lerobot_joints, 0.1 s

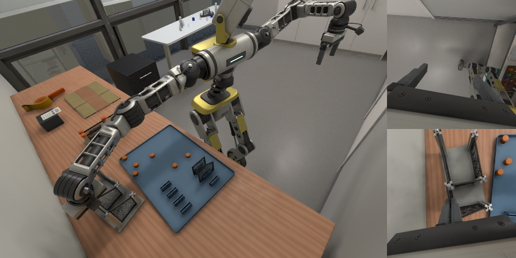R joints 57 83 -48 37 -118 98 108, 211 -771 966, -31 -13 -94, -38 92 0, 2. L joints 39 103 -24 116 106 -99 21, 300 431 1069, 0 0 -100, 0 -100 0, 110. Torso joints 417. Base. Camera 676 -583 1551, -63 34 -70, 58 80 -13
{"right_j1.pos": 56.5, "right_j2.pos": 83.4, "right_j3.pos": -48.3, "right_j4.pos": 36.9, "right_j5.pos": -117.7, "right_j6.pos": 98.4, "right_j7.pos": 107.7, "right_grip.pos": 2, "left_j1.pos": 38.9, "left_j2.pos": 102.6, "left_j3.pos": -24.1, "left_j4.pos": 116.4, "left_j5.pos": 105.8, "left_j6.pos": -99.2, "left_j7.pos": 21.1, "left_grip.pos": 100, "t1.pos": 416.9, "forward.pos": 0.0, "left.pos": 0.0, "turn_left.pos": 0.0}

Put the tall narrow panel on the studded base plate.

{"right_j1.pos": 50.4, "right_j2.pos": 82.5, "right_j3.pos": -49.7, "right_j4.pos": 35.7, "right_j5.pos": -112.0, "right_j6.pos": 93.1, "right_j7.pos": 109.2, "right_grip.pos": 0, "left_j1.pos": 38.9, "left_j2.pos": 102.6, "left_j3.pos": -24.2, "left_j4.pos": 116.4, "left_j5.pos": 105.8, "left_j6.pos": -99.1, "left_j7.pos": 21.1, "left_grip.pos": 100, "t1.pos": 417.0, "forward.pos": 0.0, "left.pos": 0.0, "turn_left.pos": 0.0}
